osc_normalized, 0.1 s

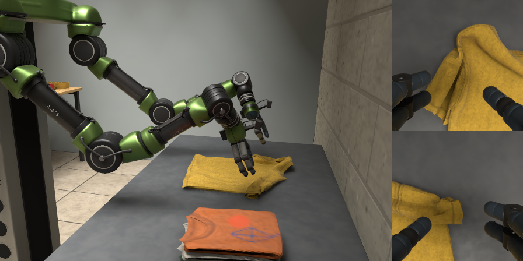R 740 -45 905, 41 -4 -91, -6 -100 1, 54, tips 0 -36 145, 12 35 147, -12 35 147. L 775 274 907, 44 0 -90, -4 -100 -2, 53, tips 0 35 146, 12 -35 146, -12 -35 147. Base. Camera 771 -998 1268, -20 95 -26, 98 21 1

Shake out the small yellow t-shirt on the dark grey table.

[0.043, 0.071, -0.026, -0.010, 0.009, -0.092, 0.36, 0.000, 0.048, -0.006, 0.000, -0.038, -0.006, 0.000, -0.038, -0.006, -0.017, 0.025, -0.027, 0.022, 0.039, -0.046, 0.31, 0.000, -0.039, -0.012, 0.000, 0.035, -0.006, 0.000, 0.035, -0.006, 0.000, 0.000, 0.000]
